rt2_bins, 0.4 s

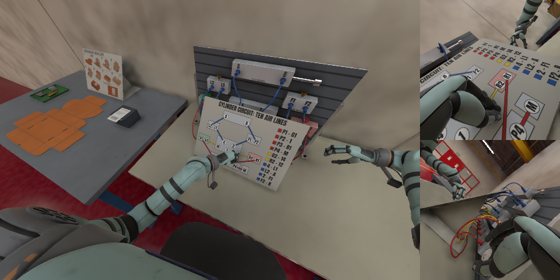R 542 -350 123, 13 54 -83, 20 81 56, 35, tips 13 15 105, 17 63 106, 4 63 106. L 458 15 77, 46 -45 -76, -55 54 -64, 0, tips 12 -32 104, 18 -40 105, 4 -40 104. Base. Head 17 46. Camera 110 22 615, 61 20 -77, 28 -96 -2

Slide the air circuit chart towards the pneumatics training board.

0 128 128 128 128 128 128 143 128 128 128 128 128 128 128 128 128 123 129 128 128 128 128 255 128 128 128 128 128 128 128 128 128 128 128 128 128 128
